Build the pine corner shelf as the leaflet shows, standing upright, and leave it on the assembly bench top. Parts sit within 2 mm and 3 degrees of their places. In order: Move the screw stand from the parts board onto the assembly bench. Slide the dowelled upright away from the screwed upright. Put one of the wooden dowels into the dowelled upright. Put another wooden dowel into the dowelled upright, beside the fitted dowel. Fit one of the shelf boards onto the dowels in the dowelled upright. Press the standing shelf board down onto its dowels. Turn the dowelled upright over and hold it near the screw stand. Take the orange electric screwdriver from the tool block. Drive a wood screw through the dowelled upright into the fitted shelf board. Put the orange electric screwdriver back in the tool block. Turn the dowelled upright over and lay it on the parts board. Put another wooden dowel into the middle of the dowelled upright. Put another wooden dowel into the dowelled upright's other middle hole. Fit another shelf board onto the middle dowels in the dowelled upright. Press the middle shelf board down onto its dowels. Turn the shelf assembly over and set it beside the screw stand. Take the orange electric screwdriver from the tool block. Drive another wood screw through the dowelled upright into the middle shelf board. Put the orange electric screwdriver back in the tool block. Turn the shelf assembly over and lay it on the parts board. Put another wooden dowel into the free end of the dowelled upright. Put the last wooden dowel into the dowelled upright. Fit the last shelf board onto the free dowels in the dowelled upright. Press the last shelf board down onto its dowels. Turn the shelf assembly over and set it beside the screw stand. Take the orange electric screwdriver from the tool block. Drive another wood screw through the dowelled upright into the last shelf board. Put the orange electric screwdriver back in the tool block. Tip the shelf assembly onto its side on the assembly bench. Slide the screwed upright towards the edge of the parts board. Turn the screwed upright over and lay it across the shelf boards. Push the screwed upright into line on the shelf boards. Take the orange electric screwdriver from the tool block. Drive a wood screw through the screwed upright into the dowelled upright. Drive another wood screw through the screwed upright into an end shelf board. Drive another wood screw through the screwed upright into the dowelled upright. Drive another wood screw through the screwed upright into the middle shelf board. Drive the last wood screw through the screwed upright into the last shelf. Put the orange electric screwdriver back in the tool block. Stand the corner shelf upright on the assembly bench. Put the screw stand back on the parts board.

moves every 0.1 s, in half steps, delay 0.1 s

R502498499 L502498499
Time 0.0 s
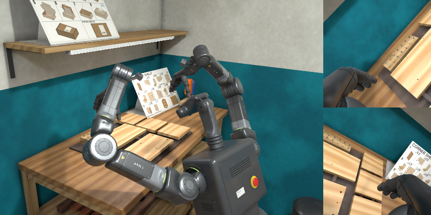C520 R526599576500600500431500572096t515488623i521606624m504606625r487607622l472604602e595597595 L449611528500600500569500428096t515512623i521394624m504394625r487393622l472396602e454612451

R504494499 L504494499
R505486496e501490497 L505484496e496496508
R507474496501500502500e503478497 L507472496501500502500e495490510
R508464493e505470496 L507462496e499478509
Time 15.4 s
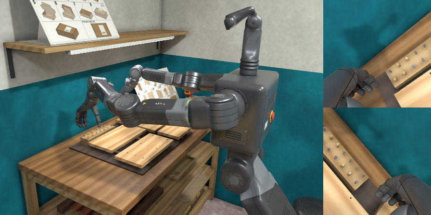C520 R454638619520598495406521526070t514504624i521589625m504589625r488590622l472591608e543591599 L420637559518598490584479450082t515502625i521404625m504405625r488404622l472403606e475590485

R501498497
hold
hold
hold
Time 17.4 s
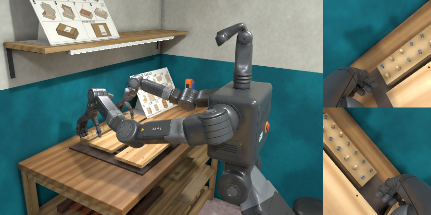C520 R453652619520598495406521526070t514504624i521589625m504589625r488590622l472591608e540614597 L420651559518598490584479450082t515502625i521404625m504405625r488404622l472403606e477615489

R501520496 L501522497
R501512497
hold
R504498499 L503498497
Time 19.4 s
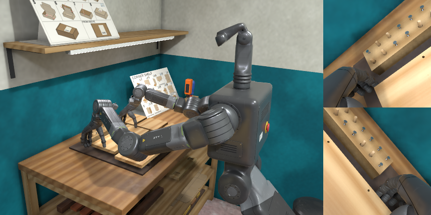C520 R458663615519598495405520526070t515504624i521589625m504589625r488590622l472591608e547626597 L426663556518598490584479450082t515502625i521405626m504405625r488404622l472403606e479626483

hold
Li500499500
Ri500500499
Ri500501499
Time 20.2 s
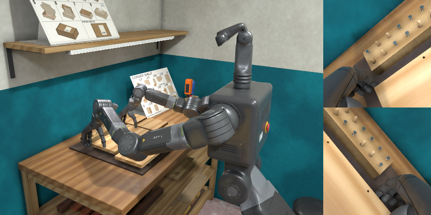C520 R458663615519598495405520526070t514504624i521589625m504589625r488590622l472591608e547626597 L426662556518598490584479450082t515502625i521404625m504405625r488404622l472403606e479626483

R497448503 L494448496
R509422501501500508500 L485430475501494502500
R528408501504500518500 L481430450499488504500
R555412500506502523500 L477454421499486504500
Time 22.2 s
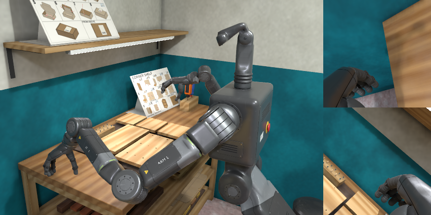C520 R515614614460591511412458524070t515504624i521589625m504589625r488590622l472591608e605640613 L409658488510599496598490483082t515502625i521404625m504405625r488404622l472403606e480635433

hold
hold
R502494499 L502494499
R502482499e518470509 L502480499e503488508
R504464499e534440514 L500460500e507474514
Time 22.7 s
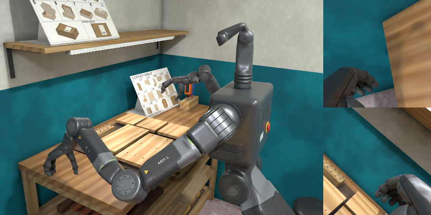C520 R515613614460591511412458524070t515504624i521589625m504589625r488590622l472591608e605639614 L409657488510599496598489482082t515502625i521404625m504405625r488404622l472403606e480635433

R504450499499500503500e537422515 L502448499501500502500e510464518
R504452499e532424512 L504452499e510466518
R500460500500500500500e527430510 L502462499e510468518
R498474501e525442506 L500474500e510474518
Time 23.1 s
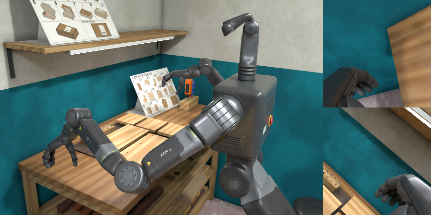C520 R515604614459591511413458525070t515504624i521589625m504589625r488590622l472591608e612625617 L409647488509599496598490482082t515502625i521404625m504405625r488404622l472403606e482628436

Re521464506 L500490500e509490514
L502502499499500498500
L502500499
L500494500
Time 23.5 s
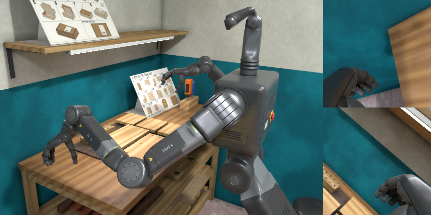C520 R515602614460591511413458525070t515504624i521589625m504589625r488590622l472591608e616617618 L409646488510599496598489482082t515502625i521404625m504405625r488404622l472403606e484626439

R501496497500500500500
B500499499
B501496492
B501490480
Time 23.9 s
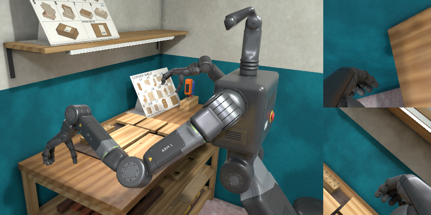C520 R515602614460591511413458525070t515504624i521589625m504589625r488590622l472591608e616617618 L409645488510599496598489482082t515502625i521404625m504405625r488404622l472403606e483625439

B502483467
B502476455
B503471445
B503467436
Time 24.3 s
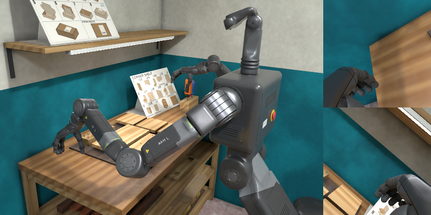C520 R531602627461591516416458534070t515504624i521589625m504589625r488590622l472591608e629617620 L412646514510599495595489472082t515502625i521404625m504405625r488404622l472403606e481625454

B503463429
B502461425
B502460422
B502460422
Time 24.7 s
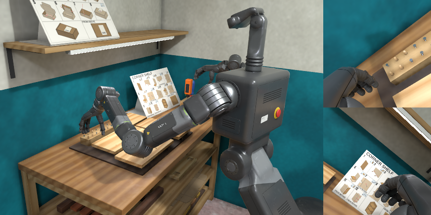C520 R568602649465591523425458551070t515504624i521589625m504589625r488590622l472591608e660617621 L427646563509599493587489452082t515502625i521404625m504405625r488404622l472403606e482625488

B503460423
B503462428
B503465432
B502469440
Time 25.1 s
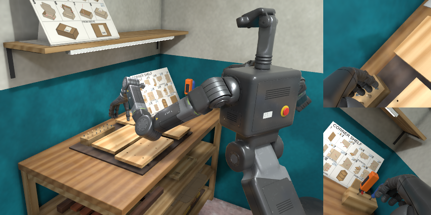C520 R610602663471591530438458566070t515504624i521589625m504589625r488590622l472591608e694617615 L454645610507599491574489434082t515502625i521404625m504405625r488404622l472403606e491625525

B502474450
B502479460
B502486473
B501493486
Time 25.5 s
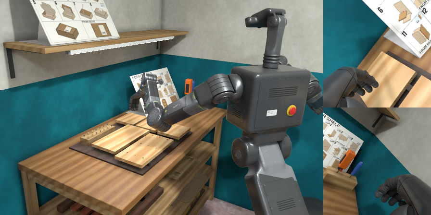C520 R638602666475591534448458574070t515504624i521589625m504589625r488590622l472591608e717617606 L476645636505599490564489424082t515502625i521404625m504405625r488404622l472403606e502625549

hold
hold
R499496496
hold
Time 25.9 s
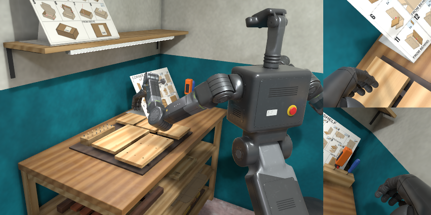C520 R640602666476591535449458575070t515504624i521589625m504589625r488590622l472591608e720617604 L478645638505599490563489423082t515502625i521404625m504405625r488404622l472403606e504625553

hold
hold
hold
hold
